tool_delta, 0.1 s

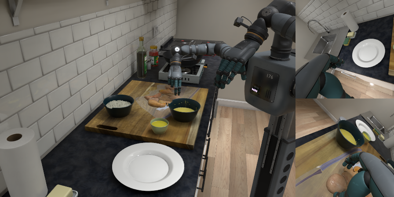R 163 572 1312, -1 100 -2, -10 -2 -99, 69, tips 15 5 124, 23 88 125, 6 89 125, -10 40 66, -22 39 60. L 274 307 788, 0 100 0, 89 0 46, 96, tips 15 12 123, 21 -106 124, 4 -106 125, -13 -107 122, -28 -104 102. Camera 655, 0 43 90, 100 1 0

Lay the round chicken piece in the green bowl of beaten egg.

R499498520501501498500t500501500i500500500m500500500r500500500l501500499 L500500500500500500500
